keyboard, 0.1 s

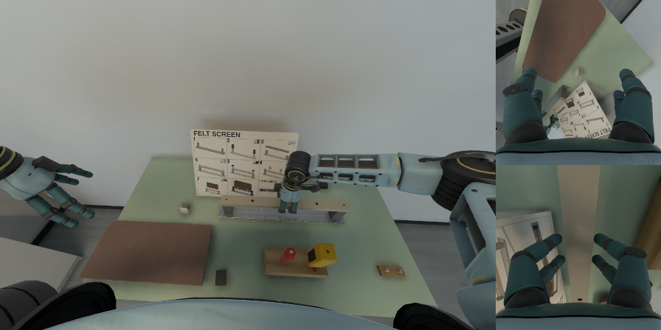R 140 577 282, 0 100 1, -6 1 -100, 43, tips 19 -30 130, 19 30 131, -19 30 131, -19 -29 131. L -414 367 196, 15 98 10, -54 0 84, 112, tips 19 66 131, 19 -66 131, -19 -66 131, -19 66 131. Base. Camera 679, 0 78 63, 100 0 0

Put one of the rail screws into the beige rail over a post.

R> z3 middle 0 -2 0
